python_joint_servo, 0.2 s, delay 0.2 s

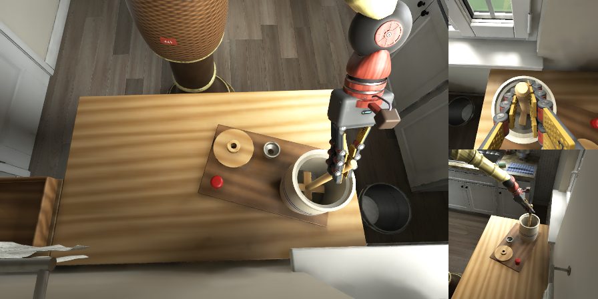R joints -47 37 13 82 -53 24 -104, 649 543 308, 58 16 -80, 28 -96 1, 16. Torso joints 411. Camera 815 314 828, -31 -6 -95, -16 99 -1
arm.servo_j([-0.827, 0.651, 0.224, 1.431, -0.920, 0.415, -1.817])
arm.gripper.move(0.016)
torso.move(0.411)

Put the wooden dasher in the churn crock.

arm.servo_j([-0.827, 0.677, 0.272, 1.406, -1.012, 0.386, -1.717])
arm.gripper.move(0.000)
